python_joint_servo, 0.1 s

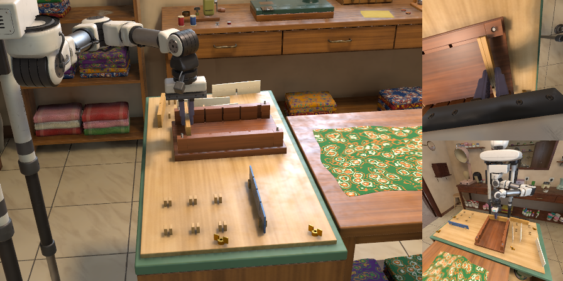R joints -79 86 86 130 91 95 38, 597 90 92, 0 0 -100, -100 -2 0, 11. Torso joints 606. Base. Camera 572 -1279 743, 6 88 -46, 100 -8 -2
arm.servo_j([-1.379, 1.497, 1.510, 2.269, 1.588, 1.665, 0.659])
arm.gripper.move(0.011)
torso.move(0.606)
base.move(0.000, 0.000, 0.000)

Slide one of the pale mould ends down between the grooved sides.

arm.servo_j([-1.383, 1.481, 1.548, 2.271, 1.623, 1.648, 0.662])
arm.gripper.move(0.000)
